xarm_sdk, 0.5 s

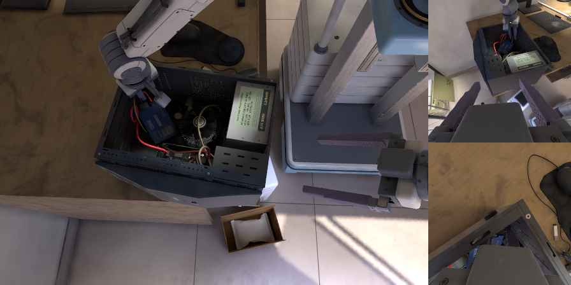R 356 -762 80, -25 -12 -96, -68 73 8, 20. L 588 -400 266, -25 -73 -64, -95 32 0, 80. Camera 721 -540 728, -34 -6 -94, -5 100 -5
right.set_servo_cartesian([355.9, -762.4, 79.8, 175.1, -15.1, -135.8])
right.set_gripper_position(210)
left.set_servo_cartesian([588.0, -400.2, 265.8, 179.8, -50.2, -108.7])
left.set_gripper_position(850)

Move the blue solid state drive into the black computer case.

right.set_servo_cartesian([360.4, -763.4, 98.5, 175.8, -15.3, -136.5])
right.set_gripper_position(212)
left.set_servo_cartesian([588.0, -400.3, 265.7, 179.8, -50.3, -108.6])
